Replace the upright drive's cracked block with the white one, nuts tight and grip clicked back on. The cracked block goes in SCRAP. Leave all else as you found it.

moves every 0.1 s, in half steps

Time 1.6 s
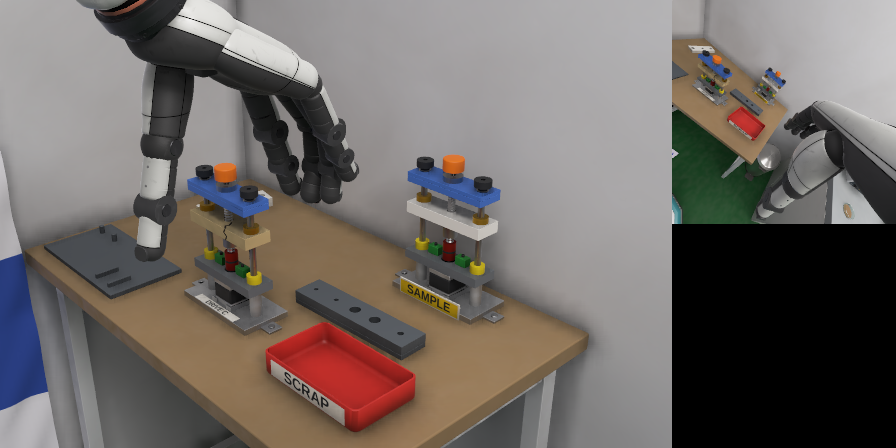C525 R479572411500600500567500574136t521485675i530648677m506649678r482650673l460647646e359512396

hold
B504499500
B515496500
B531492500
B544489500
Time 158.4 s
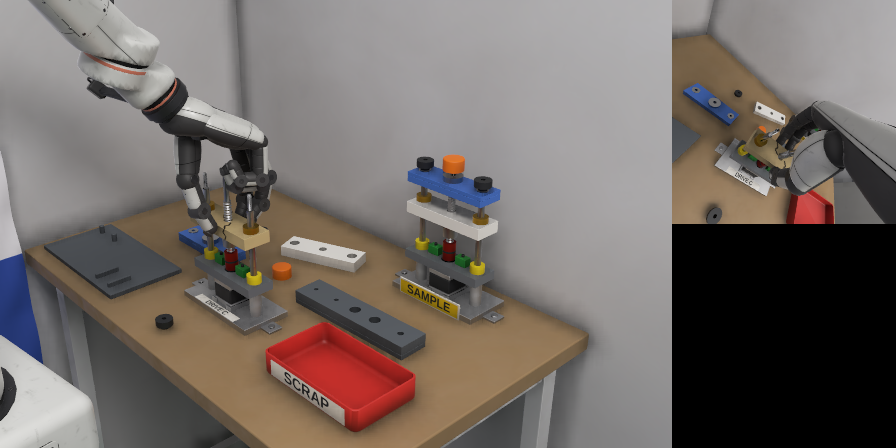C525 R462626526509599490575500566041t521536676i534598678m509599677r486557593l470556584e405498432

Rt505549480i497475492m499476491r500500496l501500496
Ri497475492r500500496l501501496
R501496498t505548481i497472492m499475491r500500496l501501496
Rr500501496
Rt505548480m499475490r500501496l500501497
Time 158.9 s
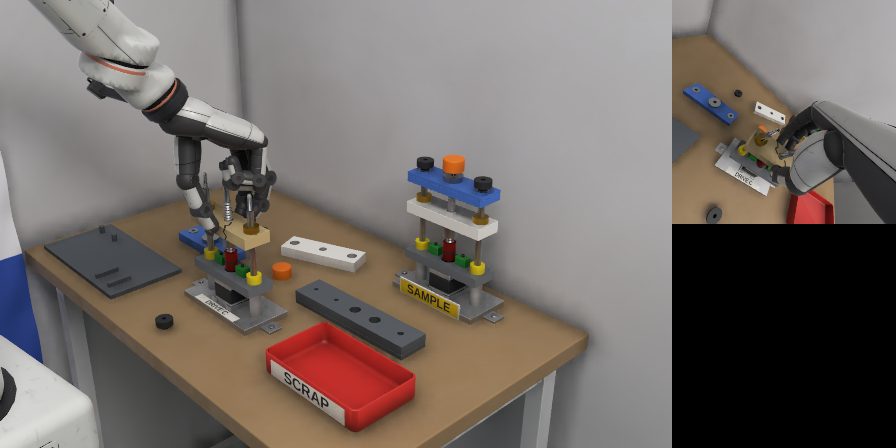C525 R463626526509599490575500566037t521538676i534597678m509597677r486557586l470557577e405498432

Rt505547481i497475492m499477491r500501496l500501497
Rt504543483i497477493m499479492r500501496l500501497
Rt504539486i497479494m499481493r499501497l500501497
R499492497t503537487i497480494m499482493r499501497
R499486497t503536488i498481495m500483494r499502498l500501498
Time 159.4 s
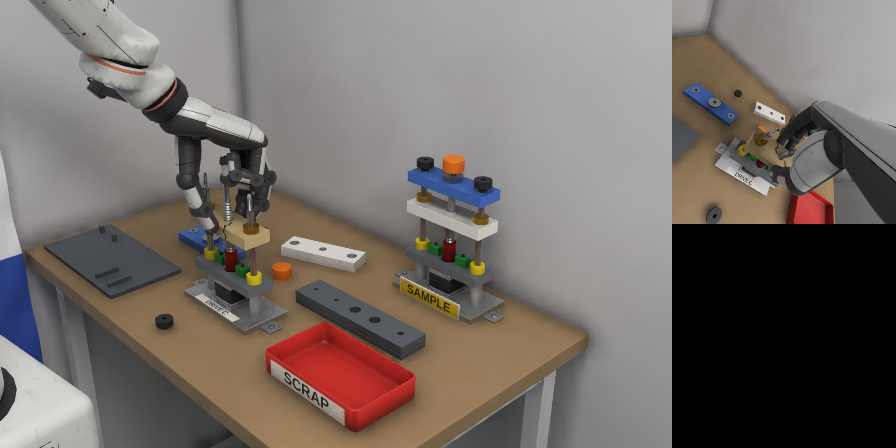C525 R463626526509599490575500566037t521538676i533597678m509597677r486558581l469559573e405498432

R501476498t503535488
R500470500
R500460500r500502499
R499458497t503538487i497480494m499481493
R499460497t504539486i497479494
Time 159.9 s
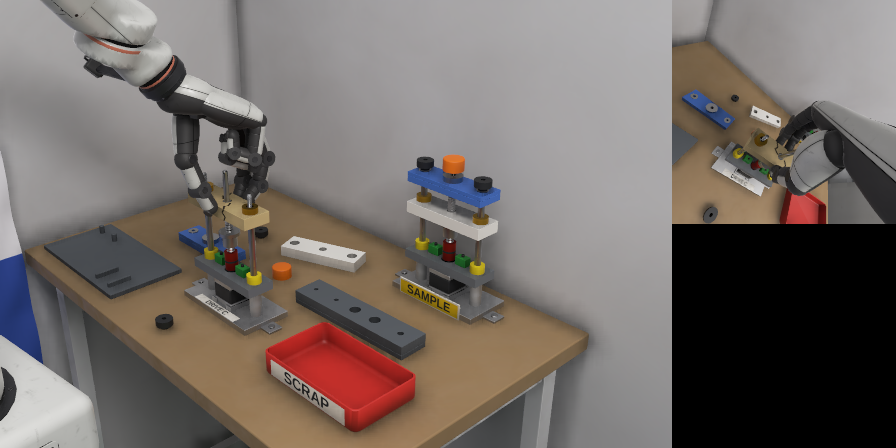C525 R462618526509599490575500566037t521538676i534597678m510597678r486561579l469559572e403497427

R501468498
R501476498
R501484498
R501492498500508500500
R500498500500516500500
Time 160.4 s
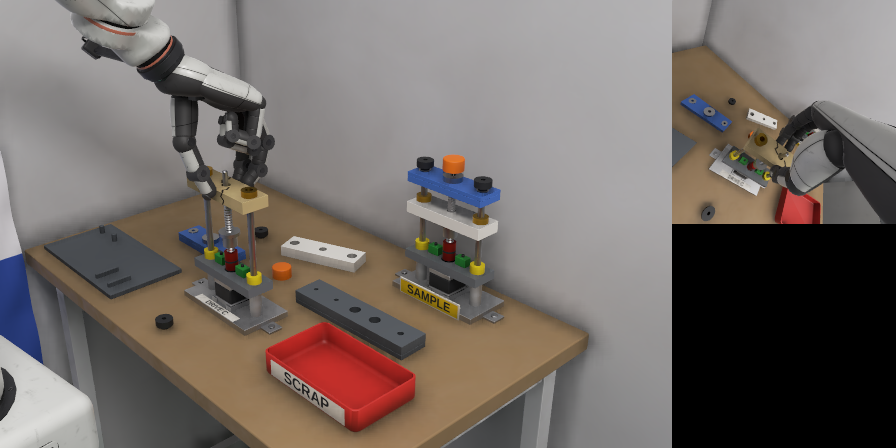C525 R463612526509599490576500565037t521538676i534597678m510597678r486561579l469559572e402497425

hold
R501500498
R501504498
R501510498
R499514497
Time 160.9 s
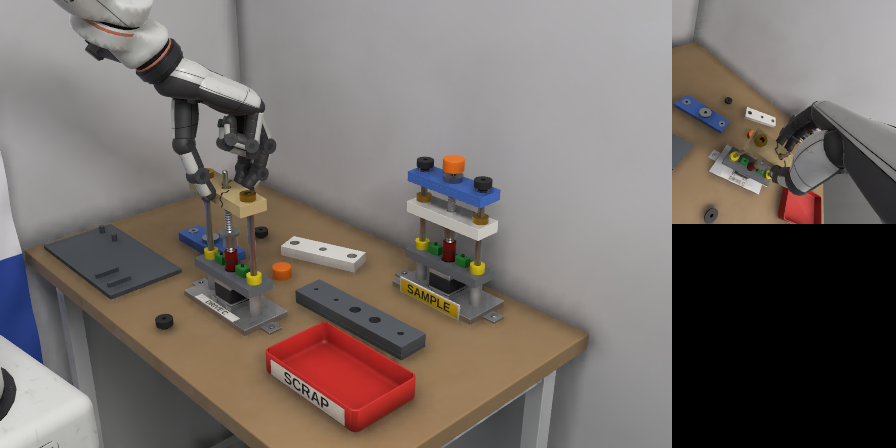C525 R463614526508599489580500561037t521538676i534597678m510597678r486561579l469559572e402497427

R499516497
R499516497
R499516497
R501520498500496500500
R501524498500490500500
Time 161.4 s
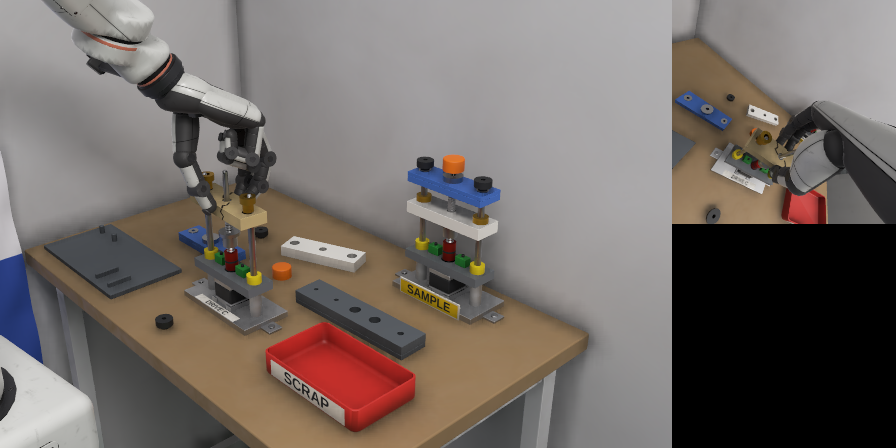C525 R462619526509599489579500562037t521538676i534597678m510597678r486561579l469559572e403497429

R499526497500490500500
R499524497500492500500
R499520497
R499516497
hold
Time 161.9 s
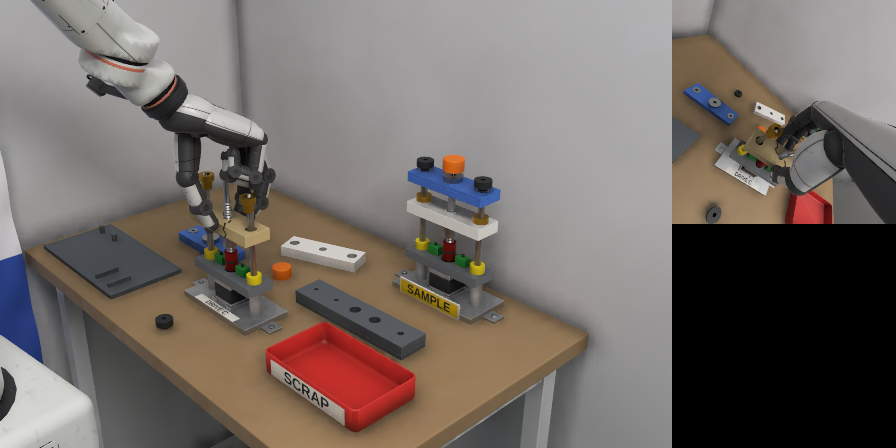C525 R462626526509599489575500566037t521538676i534597678m510597678r486561579l469559572e405498432

R501500498
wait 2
Rt503530491i498484496m499485495
Rt501510498i499495499m499495499
Rt500499500i500501500m500501500
Rt500499500i500501500
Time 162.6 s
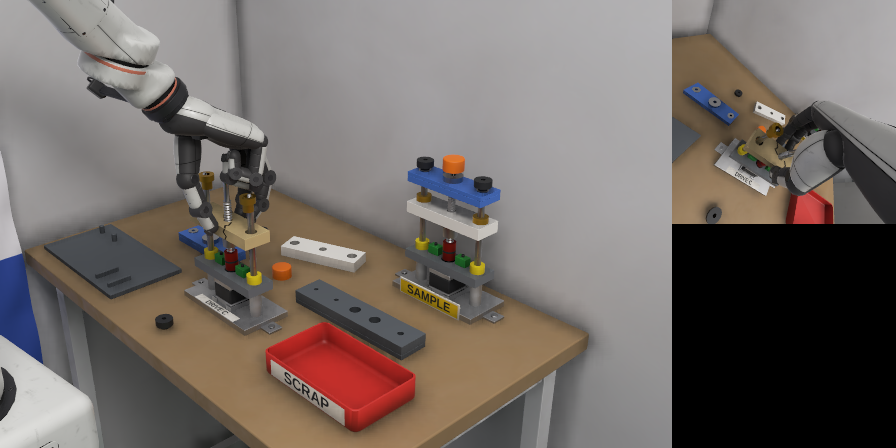C525 R463626526509599489575500566040t521536676i534597678m509598678r486561579l469559572e405498433

Rt500499500i500502500m501502500
Rt500499500i500502500m500502500
Rt500494500i500506500m500506500r500499502l500499502
Rt500490500i500508500m499508500
Rt500492500i500505500m499506500r500497509l500499506
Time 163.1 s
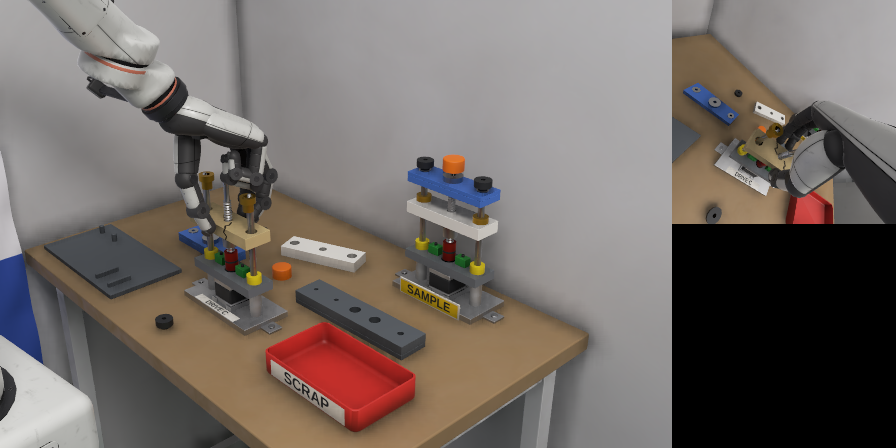C525 R463626526509599489575500566053t521530676i534604678m510604678r486560581l469558573e405498432

Rt500496500m500502500r500498506l502496506
Rr500496506l501498508
Rm500499500r500498505
Rl500501504
Rr500500503l501500503
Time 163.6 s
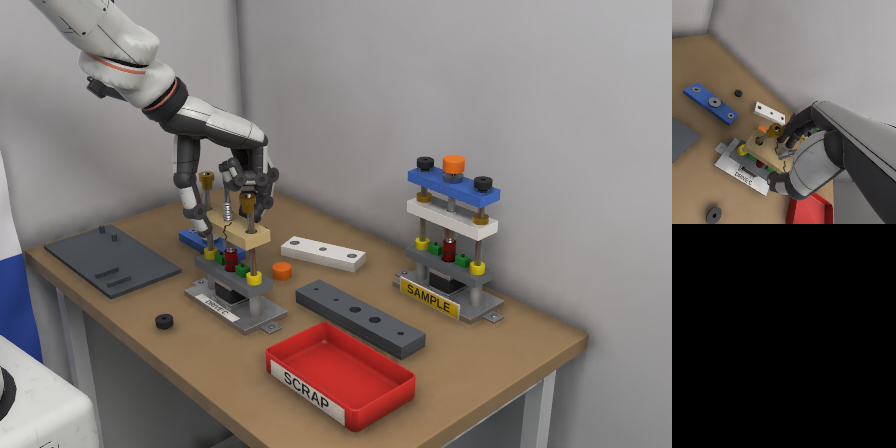C525 R463626526509599489575500566059t521526676i534606678m509606678r486556590l469556582e405498432

Rr500501502
R501496498r500501502
R501484498503500502500r500501502
R501468498505500503500t500503500i500497500m500497500
R500442496505500503500t500508500i500491500m500491500
